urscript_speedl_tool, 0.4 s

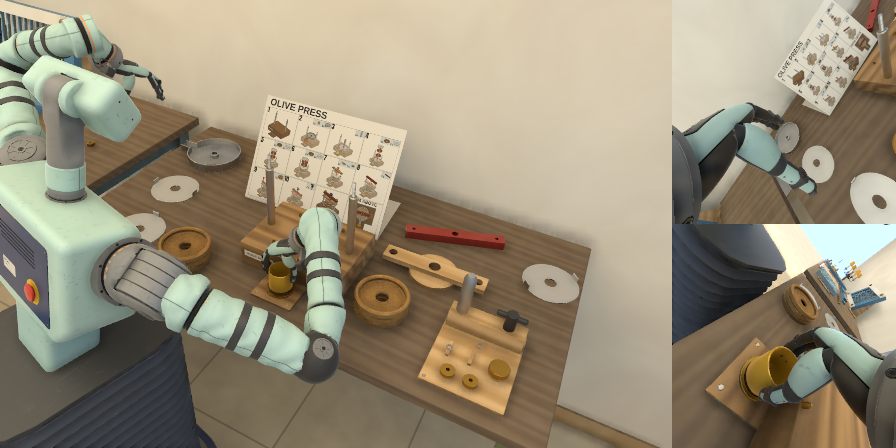R -90 881 913, 1 100 1, -88 0 47, 50, tips 13 6 105, 18 69 105, 4 68 106. L -433 589 1181, 0 100 0, -67 0 -74, 81, tips 13 10 103, 18 -89 104, 3 -90 105. Base. Camera 1720, 3 62 78, 100 -5 0

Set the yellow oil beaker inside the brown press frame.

speedl(in_tool([-0.001, -0.001, 0.033, 0.01, -0.06, 0.00]), a=5) # right
rq_move(146) # right
set_thumb([0.000, 0.000, 0.000]) # right
set_index([0.000, 0.000, 0.000]) # right
set_middle([0.000, 0.000, 0.000]) # right
speedl(in_tool([0.000, 0.000, 0.000, 0.00, 0.00, 0.00]), a=5) # left
rq_move(0) # left
set_thumb([0.000, 0.000, 0.000]) # left
set_index([0.000, 0.000, 0.000]) # left
set_middle([0.000, 0.000, 0.000]) # left
set_base([0.000, 0.000, 0.000])
